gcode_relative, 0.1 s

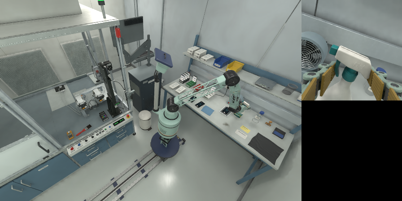R 699 -738 224, 86 -39 -33, -33 -92 22, 76. Base. Camera -970 -416 1450, 57 43 -70, 60 -80 0

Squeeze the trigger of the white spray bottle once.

G91 G1 X-1.0 Y-0.1 Z0.1 A0.2 B-0.1 C0.1 S66.0
